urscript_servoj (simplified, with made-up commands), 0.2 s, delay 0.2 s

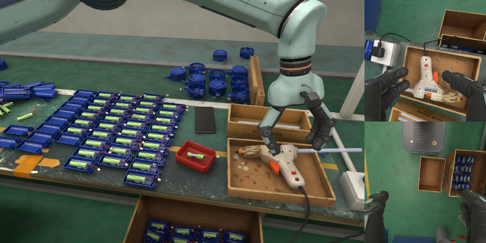R joints -33 41 0 96 -38 66 -62, 530 48 257, 0 0 -100, 0 100 0, 152, tips 0 -92 177, 15 90 178, -15 90 178. L joints 35 57 16 48 -38 72 -28, 738 547 129, 21 -17 -96, -95 -28 -16, 70, tips 0 48 176, 15 -45 177, -15 -45 176. Torso joints 529. Camera 551 78 528, -14 78 -61, 98 17 -1
right: servoj([-0.5846, 0.7124, -0.0086, 1.6790, -0.6593, 1.1439, -1.0751])
right: rq_move(0)
right: set_thumb([0.000, -0.092, 0.177])
right: set_index([0.015, 0.090, 0.178])
right: set_middle([-0.015, 0.090, 0.178])
left: servoj([0.6103, 0.9992, 0.2706, 0.8410, -0.6653, 1.2498, -0.4889])
left: rq_move(137)
left: set_thumb([0.000, 0.048, 0.176])
left: set_index([0.015, -0.045, 0.177])
left: set_middle([-0.015, -0.045, 0.176])
set_torso([0.529])

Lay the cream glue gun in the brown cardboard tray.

right: servoj([-0.5848, 0.7116, -0.0087, 1.6801, -0.6594, 1.1427, -1.0743])
left: servoj([0.6085, 0.9926, 0.2687, 0.8341, -0.6667, 1.2707, -0.4995])
left: rq_move(138)
left: set_thumb([0.000, 0.047, 0.175])
left: set_middle([-0.015, -0.046, 0.177])
